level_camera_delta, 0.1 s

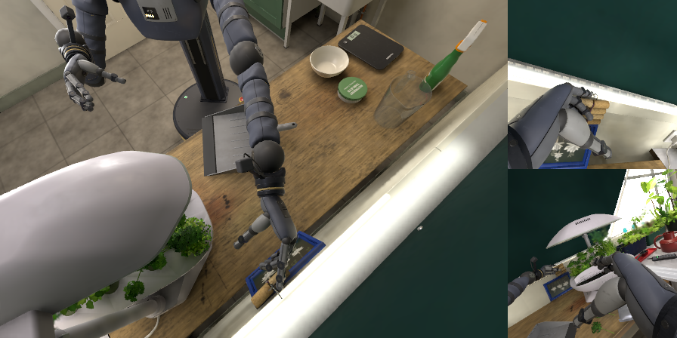R -427 457 425, 84 34 -43, -29 -38 -88, 96, tips 15 -12 123, 21 106 124, 4 106 125, -13 107 122, -28 104 102. L -21 499 -4, -49 43 -76, -75 23 62, 78, tips 15 12 123, 21 -106 124, 4 -54 125, -12 -55 121, -28 -57 109. Camera 1470, -6 93 37, 100 6 0

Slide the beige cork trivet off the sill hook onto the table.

R500500500 L500500500500500500501t500500500i500501500m500500500r499500500l500500500
